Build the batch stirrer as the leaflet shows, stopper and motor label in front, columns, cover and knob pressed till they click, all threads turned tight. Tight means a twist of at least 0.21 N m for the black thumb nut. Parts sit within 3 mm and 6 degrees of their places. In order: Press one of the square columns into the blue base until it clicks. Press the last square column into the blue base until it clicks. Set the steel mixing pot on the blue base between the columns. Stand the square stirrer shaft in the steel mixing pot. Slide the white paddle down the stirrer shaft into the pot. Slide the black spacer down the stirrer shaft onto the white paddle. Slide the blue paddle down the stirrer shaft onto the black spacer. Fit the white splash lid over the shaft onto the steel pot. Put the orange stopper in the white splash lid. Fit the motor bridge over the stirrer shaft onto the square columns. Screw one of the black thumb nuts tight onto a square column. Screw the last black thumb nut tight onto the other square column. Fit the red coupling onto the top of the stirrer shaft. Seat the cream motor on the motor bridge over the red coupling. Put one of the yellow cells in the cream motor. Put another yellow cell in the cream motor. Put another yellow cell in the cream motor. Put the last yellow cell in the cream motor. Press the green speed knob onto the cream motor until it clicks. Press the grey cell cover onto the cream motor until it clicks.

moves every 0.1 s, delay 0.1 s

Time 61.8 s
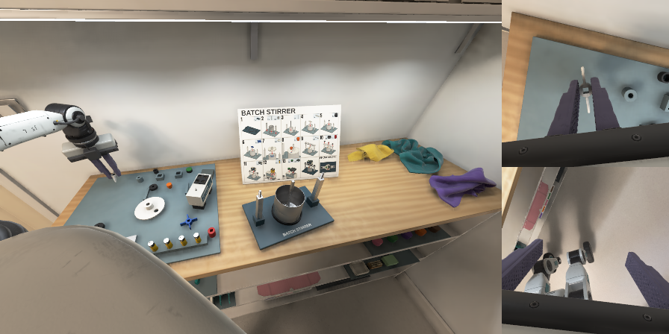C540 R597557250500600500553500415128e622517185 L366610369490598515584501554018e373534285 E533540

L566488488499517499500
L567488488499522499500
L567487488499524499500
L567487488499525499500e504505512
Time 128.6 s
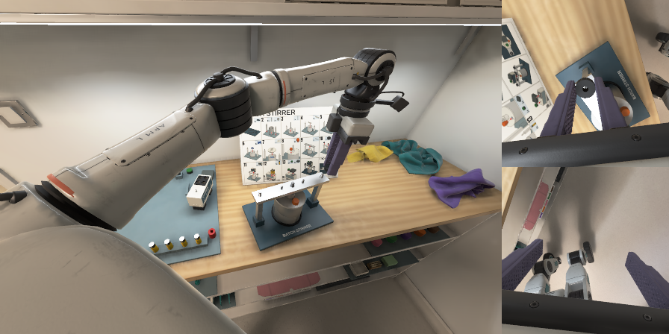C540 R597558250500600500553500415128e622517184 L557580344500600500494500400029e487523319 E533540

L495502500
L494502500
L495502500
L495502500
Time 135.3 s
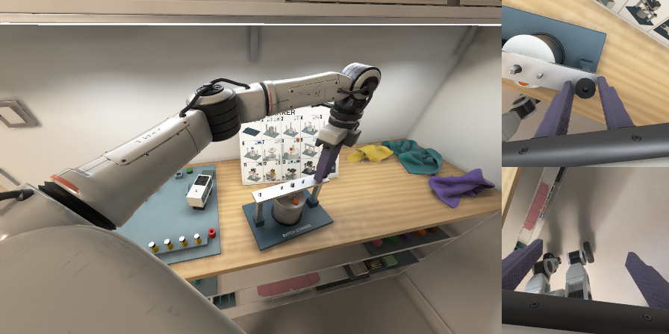C540 R597558250500600500553500415128e622517184 L553586344500600500565500576038e482527323 E533540

L500500500500446500500
L500500499500445500500
L500500499500445500500
L500500500501445500500
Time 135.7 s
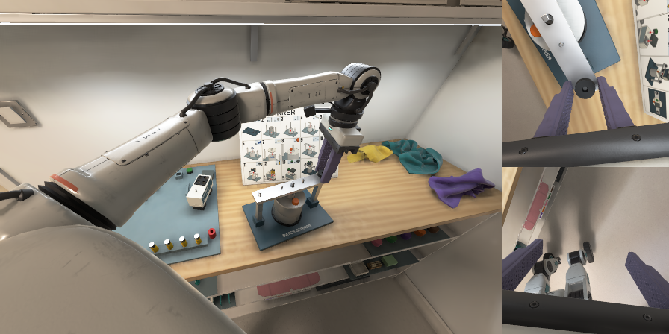C540 R597558250500600500553500415128e622517184 L553586343499600500487500599038e482527323 E533540

L500500501501445500500
L500500500500445500500
L500500500500445500500
L501500500500445500500
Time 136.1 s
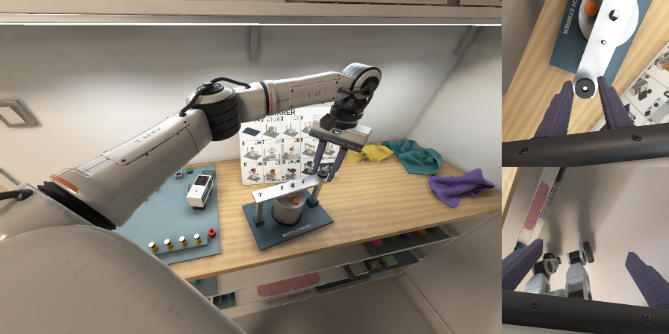C540 R597558250500600500553500415128e622517184 L553586343499600500417500555038e482527323 E533540

L501500500500445500500
L500500500500445500500
L500500500501446500500
L500500500500446500500
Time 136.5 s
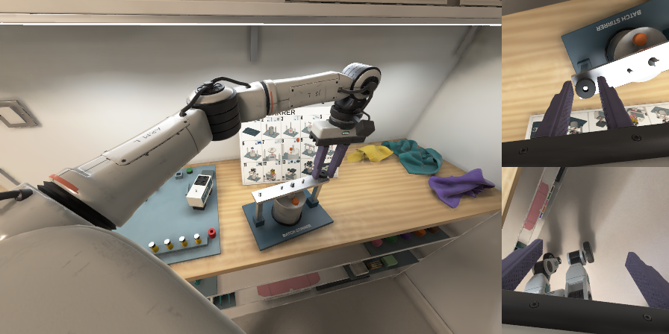C540 R597558250500600500553500415128e622517184 L553586343500600500403500474038e482527323 E533540

L500500500500445500500
L500500501500446500500
L500500500500464500500
L499500500500486500500
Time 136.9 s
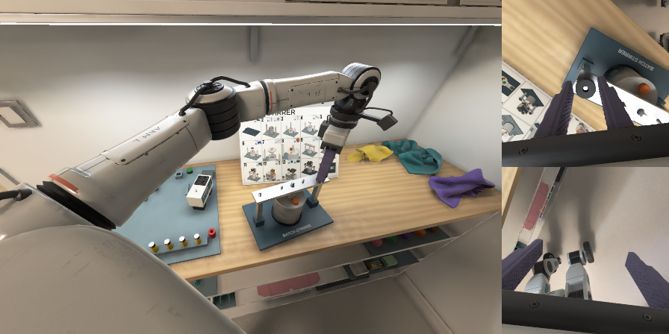C540 R597558250500600500553500415128e622517184 L554586344500600500454500411038e482527323 E533540

hold
L500500500
L500500500500501500462
hold
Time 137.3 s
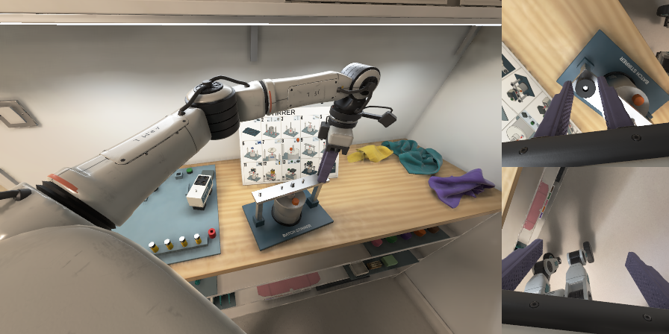C540 R597558250500600500553500415128e622517184 L553586344500600500466500406038e481527323 E533540

L500500500
hold
hold
hold
L500500500500501500500
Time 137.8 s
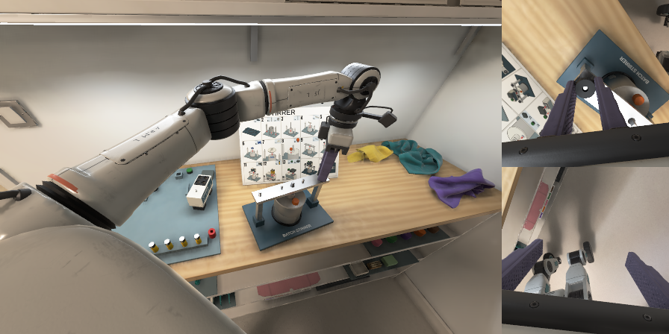C540 R597558250500600500553500415128e622517184 L553586344500600500465500406029e481527323 E533540

L500500500500519500500
L500500500500541500500
L501500500500552500500
L501500500500555500500
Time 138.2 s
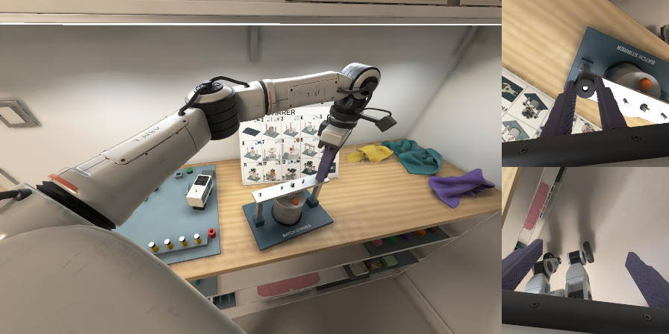C540 R597558250500600500553500415128e622517184 L553586344500600500430500428029e481527323 E533540

L501500500500555500500
L501500500500555500500
L501500500500555500500
L501500500500555500500
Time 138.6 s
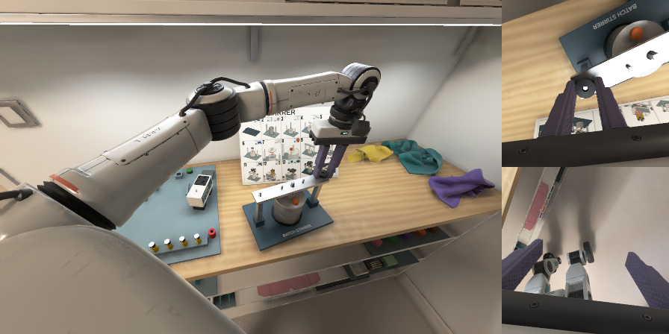C540 R597558250500600500553500415128e622517184 L554586344500600500400500505029e482527323 E533540

L501500500500556500500
L501500500500556500500
L501500500500555500500
L501500500500555500500
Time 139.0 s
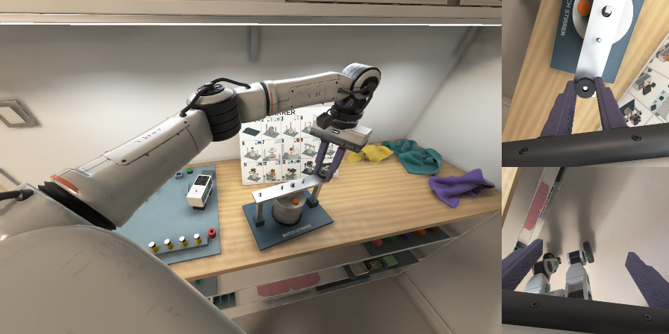C540 R597558250500600500553500415128e622517184 L554586344500600500438500578029e482527323 E533540

L501500500500555500500
L501500500500555500500
L501500499500555500500
L501500499500555500500
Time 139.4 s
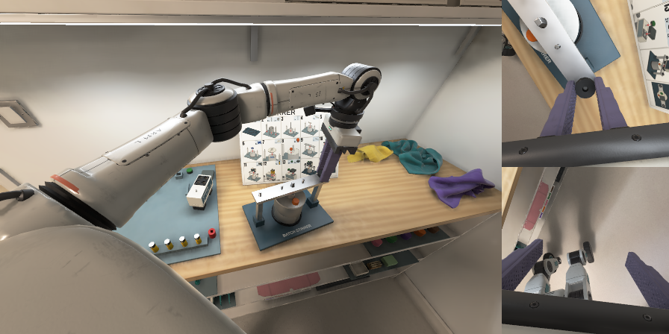C540 R597558250500600500553500415128e622517184 L554586343500600500517500598029e482528323 E533540

L501500499500555500500
L501500499500555500500
L501500499500556500500
L501500499500556500500
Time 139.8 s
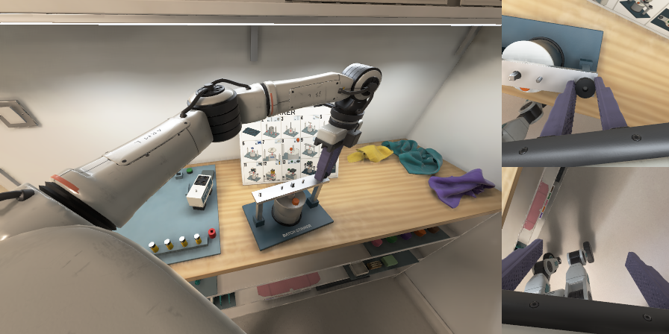C540 R597558250500600500553500415128e622517184 L554586343499600500585500552029e482528323 E533540

L501500499500555500500
L500500499500555500500
L500500499499555500500
L500500500499555500500
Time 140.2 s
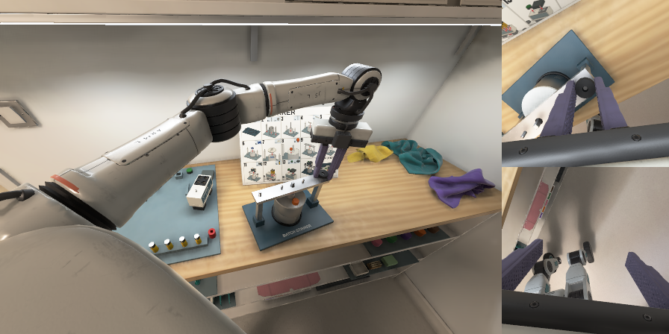C540 R597558250500600500553500415128e622517184 L553586343500600500595500470029e482528323 E533540

L500500500500556500500
L500500500500554500500
L500500500500536500500
L500500500500514500500
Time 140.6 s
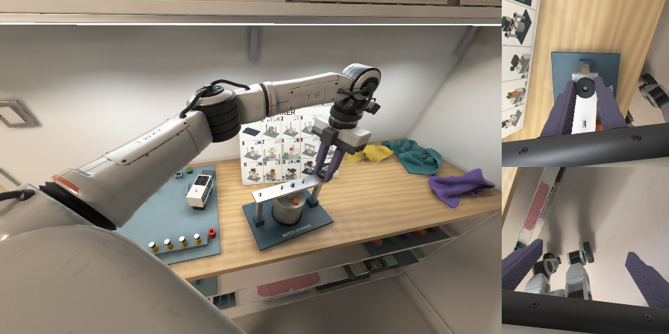C540 R597558250500600500553500415128e622517184 L553586343500600500545500411029e482528323 E533540

hold
hold
L500500500500500500510
L500500500500500500509
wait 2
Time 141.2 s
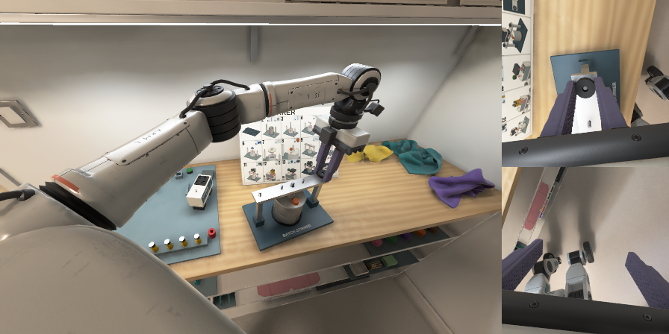C540 R597558250500600500553500415128e622517184 L553586343500600500540500408029e482528323 E533540

L500500500500498500500
L500500500500481500500
L500500500500459500500
L500500499500448500500
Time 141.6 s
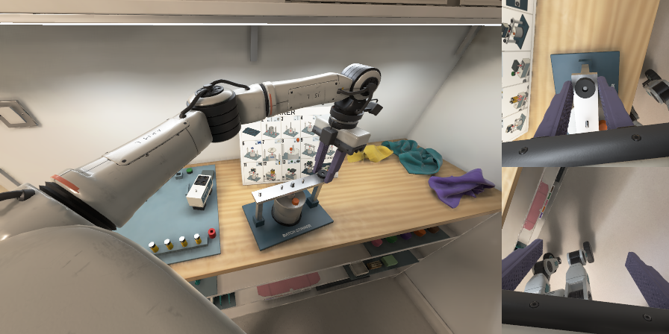C540 R597558250500600500553500415128e622517184 L553586343500600500551500414038e482528323 E533540

L500500499500445500500
L500500500500445500500
L500500501500445500500
L500500500500445500500
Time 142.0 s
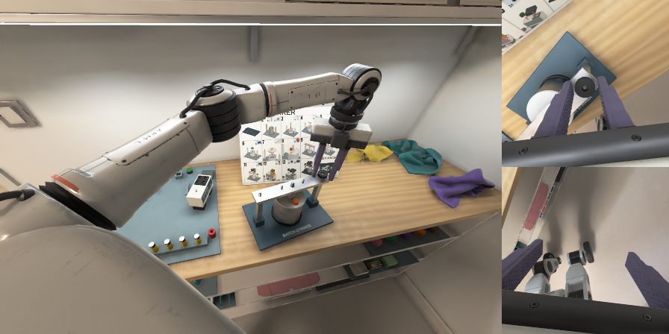C540 R597558250500600500553500415128e622517184 L553586343500600500598500479038e482528323 E533540

L501500500500445500500
L501500500500445500500
L500500500500445500500
L500500500501445500500
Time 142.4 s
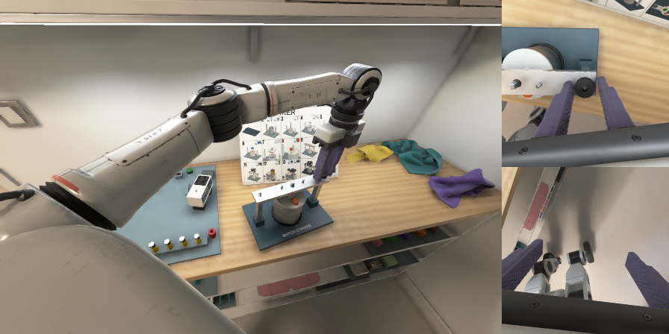C540 R597558250500600500553500415128e622517184 L554586343499600500581501559038e482528323 E533540

L500500500501445500500
L500500500500446499500
L500500500500446499500
L500501500500445500500
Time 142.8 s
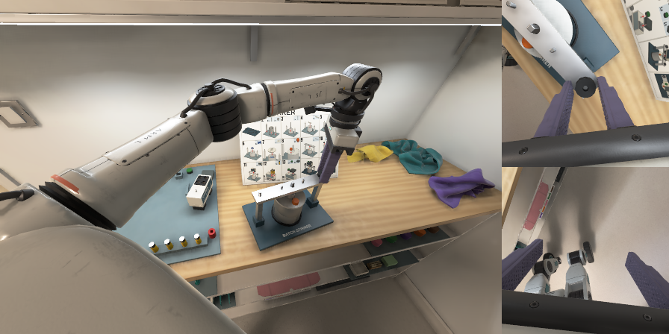C540 R597558250500600500553500415128e622517184 L554586343500600500509500600038e482528323 E533540

L500500500500445500500
L500500500500445500500
L500500500500445500500
L500500500500445500500
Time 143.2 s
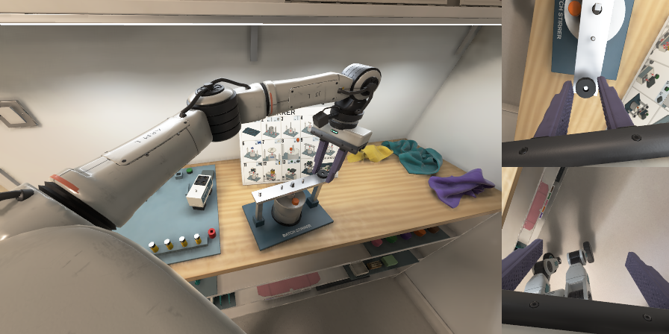C540 R597558250500600500553500415128e622517184 L554586343500600500432500573038e482527323 E533540

L500500500500445500500
L500500500500445500500
L500500500500445500500
L500500500500445500500
